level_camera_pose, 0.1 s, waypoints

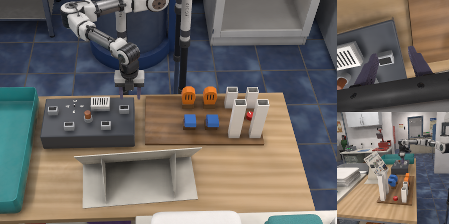R -111 1392 1277, -1 100 0, 100 1 3, 56. Base. Camera 1541, 2 76 65, 100 -3 0
R472848569499600500600501503056 B500500500

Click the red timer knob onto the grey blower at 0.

R487850569500600500600500505056
